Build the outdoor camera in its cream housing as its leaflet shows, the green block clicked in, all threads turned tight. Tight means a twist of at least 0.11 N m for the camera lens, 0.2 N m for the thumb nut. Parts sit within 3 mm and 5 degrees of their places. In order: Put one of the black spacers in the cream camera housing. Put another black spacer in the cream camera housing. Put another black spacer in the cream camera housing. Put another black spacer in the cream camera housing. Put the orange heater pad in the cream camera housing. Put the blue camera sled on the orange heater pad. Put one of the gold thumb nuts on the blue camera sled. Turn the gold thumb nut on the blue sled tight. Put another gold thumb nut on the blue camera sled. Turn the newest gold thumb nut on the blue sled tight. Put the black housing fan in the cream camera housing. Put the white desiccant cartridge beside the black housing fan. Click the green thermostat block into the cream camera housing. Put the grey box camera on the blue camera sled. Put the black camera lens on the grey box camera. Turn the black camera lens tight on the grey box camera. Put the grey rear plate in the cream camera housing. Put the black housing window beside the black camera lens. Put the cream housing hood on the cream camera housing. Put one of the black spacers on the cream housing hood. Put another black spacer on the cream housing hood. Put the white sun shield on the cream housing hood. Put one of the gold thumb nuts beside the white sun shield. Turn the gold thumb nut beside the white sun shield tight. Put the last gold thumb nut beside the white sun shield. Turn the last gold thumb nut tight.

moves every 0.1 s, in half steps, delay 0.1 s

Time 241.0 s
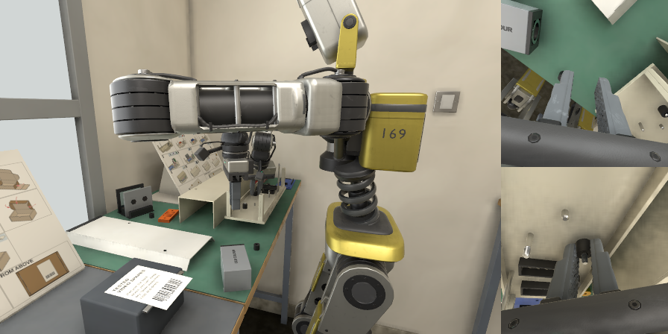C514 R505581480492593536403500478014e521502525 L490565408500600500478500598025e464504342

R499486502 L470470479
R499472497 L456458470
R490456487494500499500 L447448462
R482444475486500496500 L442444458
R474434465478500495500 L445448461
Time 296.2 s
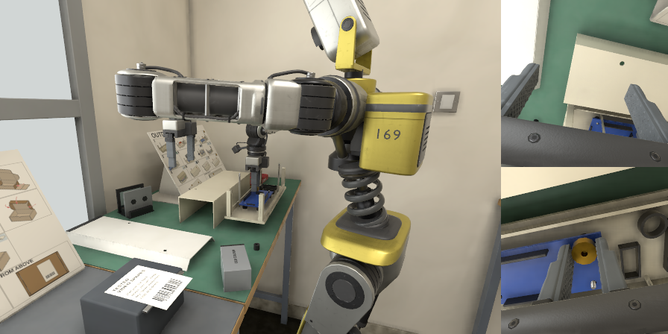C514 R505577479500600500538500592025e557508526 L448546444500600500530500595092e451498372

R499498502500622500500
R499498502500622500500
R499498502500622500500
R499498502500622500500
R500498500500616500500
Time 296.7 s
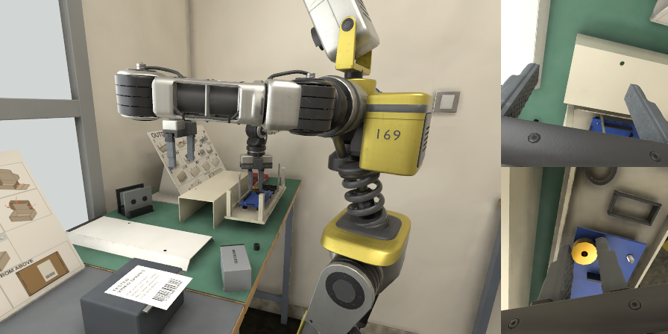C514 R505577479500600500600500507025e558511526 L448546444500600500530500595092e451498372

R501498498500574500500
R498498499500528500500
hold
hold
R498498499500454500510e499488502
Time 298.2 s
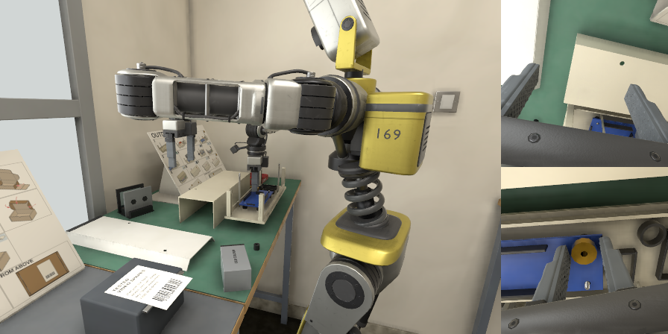C514 R505577479500600500504500600032e557507526 L448546444500600500530500595092e451498372

R500500500500398500484e494486498
R500500500500474500500
R500500500500554500500
R499498502500596500500
R500500500500604500500
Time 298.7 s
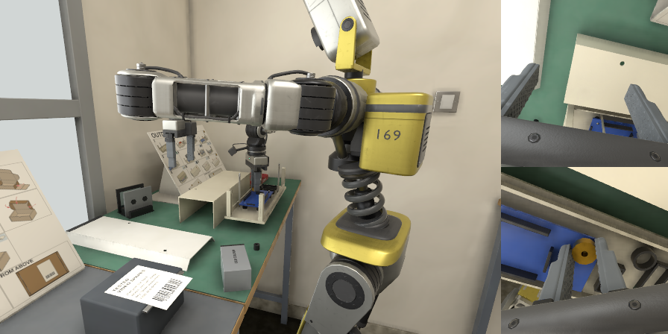C514 R505577479500600500479500598024e557506526 L448546444500600500530500596092e451498372

R500500500500606500500
R500500500500606500500
R500500500500606500500
R500500500500598500500e500500500
R500500500500562500500
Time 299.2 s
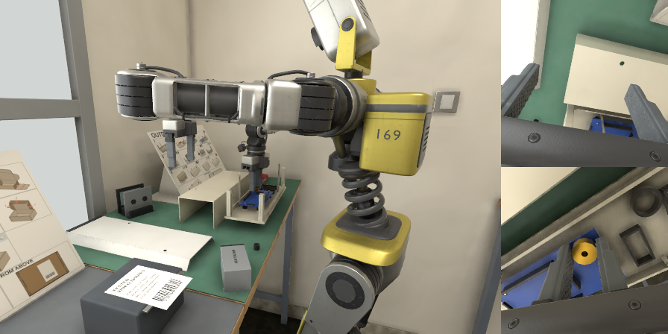C514 R505577479500600500567500574025e558509527 L448546444500600500530500595092e451498372

R500500500500524500500
R500500500500506500500
hold
hold
R500500500500530500500
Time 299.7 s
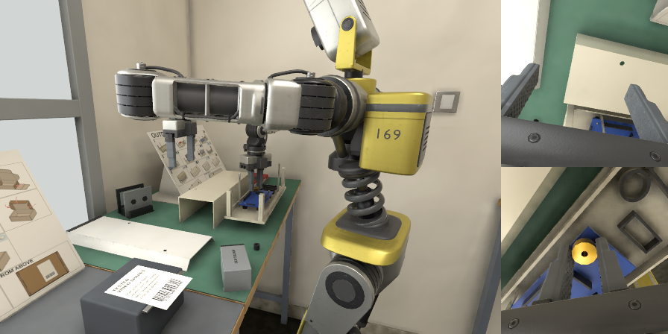C514 R505577479500600500579500561025e558508526 L448546444500600500530500595092e451498372

R500500500500554500500
R500500500500542500500
R500500500500516500500
hold
hold
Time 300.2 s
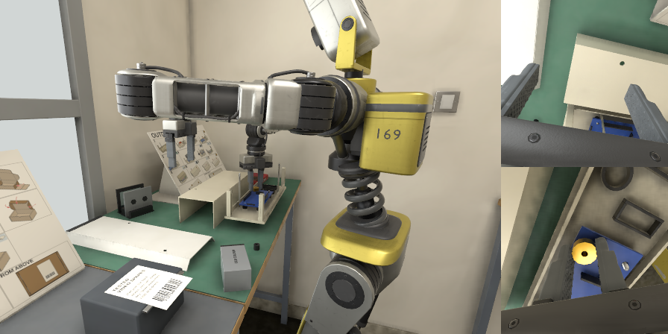C514 R505577479500600500593500538024e558509527 L448546444500600500530500595092e451498372

R500500500500530500500
R500500500500554500500
R500500500500542500500
hold
hold
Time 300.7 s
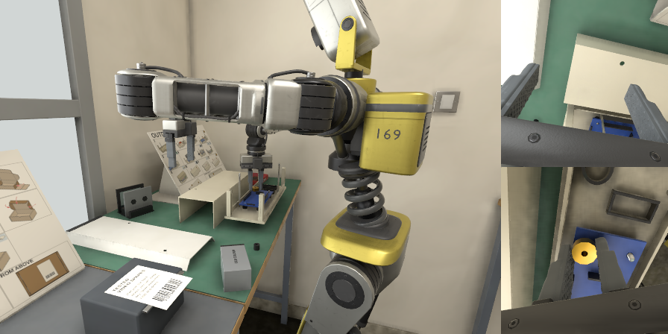C514 R505577479500600500599500514024e558510526 L448546444500600500530500595092e451498372

hold
R500500500500502500510
hold
hold
hold
R500492500
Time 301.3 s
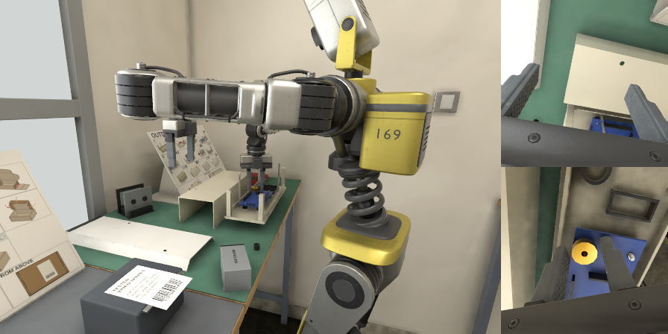C514 R505577479500600500599500513034e558510526 L448546444500600500530500595092e451498372

R500476500
R502462505500488500500
R506456511500466500500
R510452517500444500500
R515450522500430500500
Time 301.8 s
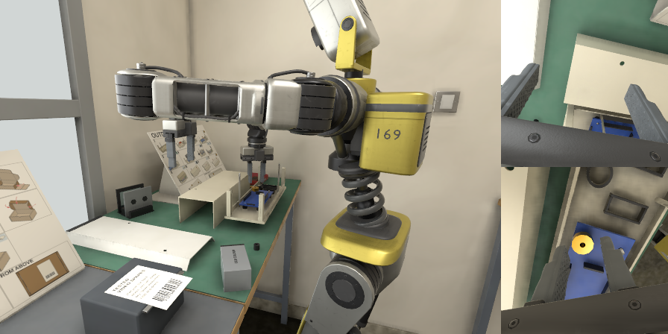C514 R506569480500600500596500529034e559507528 L448546444500600500530500595092e451498372

R518452525501424498507
R520458530500422500500
R524468536500420500500
R526480541500420500500
R528488547501422498500
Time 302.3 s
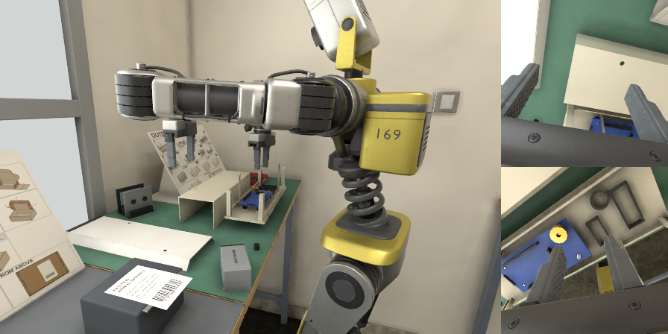C514 R511558488500600500554500584041e568501531 L448546444500600500530500595092e451498372

R531496550501422498500e551492513
R533500551500420500500
R534500552500420500500
R534500554500422500500
R532500553500422500500
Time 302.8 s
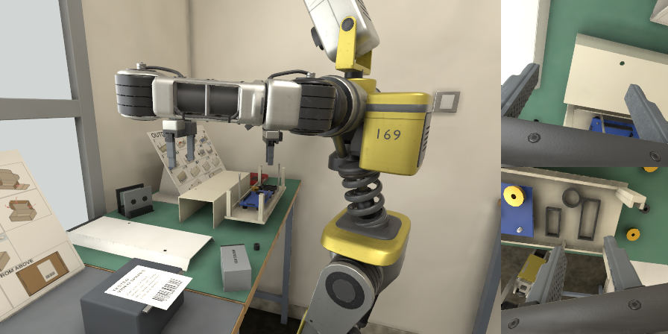C514 R520557502500600500486500599041e582500535 L448546444500600500530500595092e451498372

R533500551500420500500
R533500551501420498500
R533504551501422498500
R530506547500422500500e543498497
R528522542500428500500e538500497
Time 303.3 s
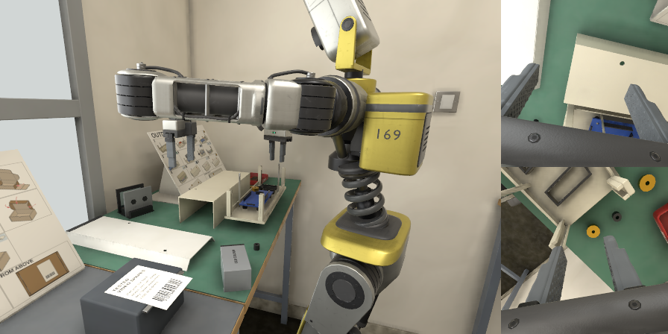C514 R528558515500600500424500565041e596501536 L448546444500600500530500595092e451498372

R524544536500442500500
R517568527500458500500
R507584514500476500500
R501580503500490500500
R499558497500496500500
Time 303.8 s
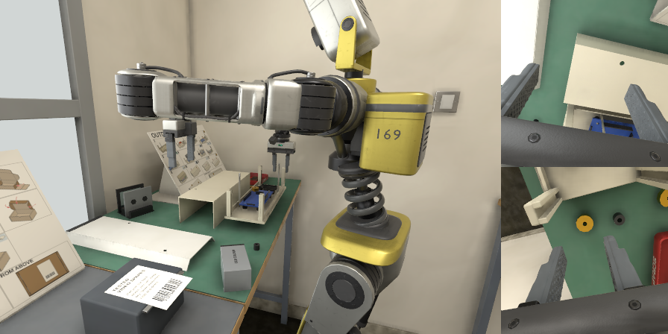C514 R533573522500600500405500530041e603505535 L448546444500600500530500595092e451498372

R500532500
R500512500502500501500
hold
hold
hold
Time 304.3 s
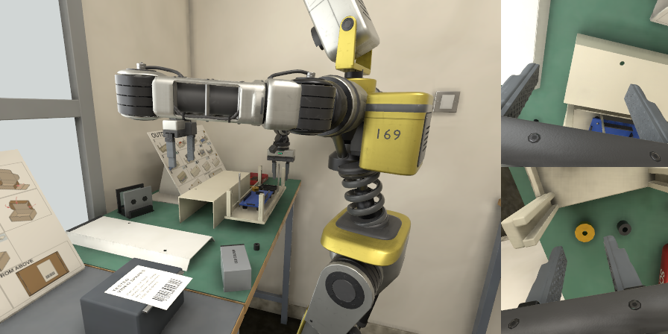C514 R532579522500600500404500529041e601508535 L448546444500600500530500595092e451498372

R500514500
R500530500
R500546500
R500554500
R499548502
